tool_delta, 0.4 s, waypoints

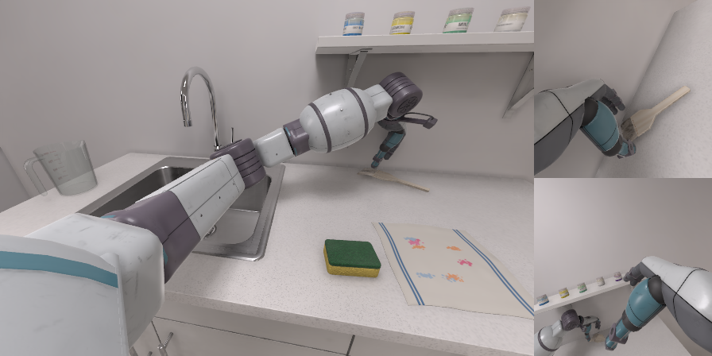R 592 -115 197, -45 50 74, 63 -41 66, 119, tips 21 -14 152, 30 130 154, 6 130 155. L 396 273 690, -14 97 18, -69 4 -73, 75, tips 21 -10 154, 30 -106 155, 6 -106 155. Camera 522, 0 45 89, 100 0 0

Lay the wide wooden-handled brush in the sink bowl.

R500500500 L503486508500501497501t501500500i500500500m500499500
